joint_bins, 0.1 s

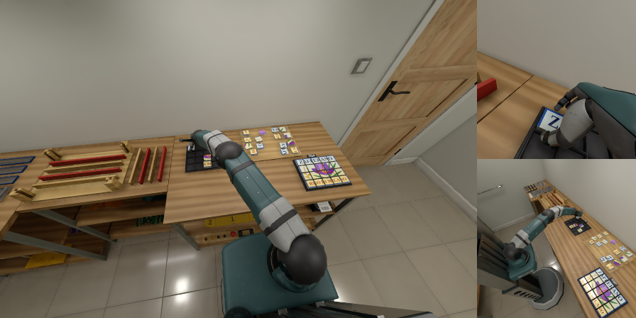R joints -25 76 48 14 36, 773 363 30, 2 40 -92, 100 -5 0, 32, tips 15 15 124, 15 78 126, 7 44 67. Torso joints 650. Base. Head -8 51. Camera 15 162 796, 62 -9 -78, -14 -99 0

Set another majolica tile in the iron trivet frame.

128 125 131 128 128 94 128 126 128 128 129 128 128 128 130 128 128 128 128 128 128
